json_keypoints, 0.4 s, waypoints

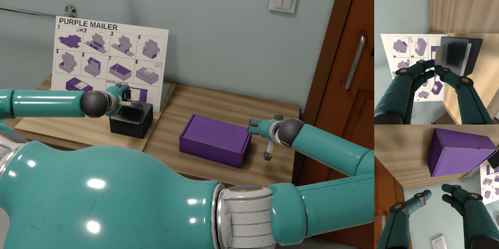R 562 -232 161, 71 33 -62, -21 94 26, 20, tips 0 -19 145, 12 18 147, -12 18 147. L 565 207 173, 84 1 -54, -54 1 -84, 0, tips 0 4 145, 12 -10 146, -12 -9 146. Base. Camera -446 -235 995, 75 17 -64, 26 -97 4
{"right": {"points": [476.8, -271.9, 235.7, 566.1, -250.9, 155.9, 557.6, -213.6, 166.0], "thumb": [0.0, -18.8, 145.2], "index": [11.5, 17.8, 146.7], "middle": [-11.5, 18.1, 146.5]}, "left": {"points": [463.4, 206.7, 237.2, 559.3, 207.5, 164.3, 570.0, 207.4, 181.2], "thumb": [0.0, 3.5, 145.0], "index": [11.5, -10.2, 146.2], "middle": [-11.5, -9.1, 146.5]}, "base": [0.0, 0.0, 0.000]}

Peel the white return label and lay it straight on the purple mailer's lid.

{"right": {"points": [476.7, -271.9, 236.2, 566.1, -251.2, 156.3, 557.5, -213.3, 166.6], "thumb": [0.0, -18.6, 145.1], "index": [11.5, 18.4, 146.9], "middle": [-11.5, 18.2, 146.5]}, "left": {"points": [471.6, 206.1, 266.7, 567.5, 207.1, 193.9, 578.2, 206.9, 210.7], "thumb": [0.0, -4.4, 141.4], "index": [11.5, -4.4, 144.1], "middle": [-11.5, -2.0, 143.6]}, "base": [0.2, 0.0, 0.000]}
